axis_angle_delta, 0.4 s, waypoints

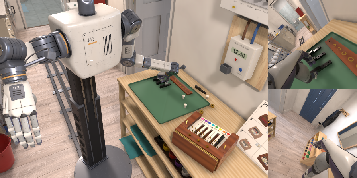R 390 -410 577, 0 0 -100, 94 -34 0, 96, tips 15 -12 123, 21 106 124, 4 106 125, -13 107 122, -28 104 102. L 32 601 49, -3 0 -100, 97 -25 -3, 25, tips 15 -27 124, 24 -67 125, 6 -67 126, -10 -40 66, -21 -39 59. Base. Camera 905 -492 1056, -59 53 -61, 66 75 0

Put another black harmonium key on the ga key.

right position: 0.0 0.0 0.0; thumb: 0.0 0.0 0.0
left position: 0.0 0.0 -2.3; rotation: 0.37 -0.57 -0.73 0.1; gripper: 2.5; thumb: 0.0 0.0 0.0; index: 0.0 0.1 0.1; ring: 0.0 0.0 0.0; little: 0.0 0.0 0.0
base: 0.0 0.0 0.0
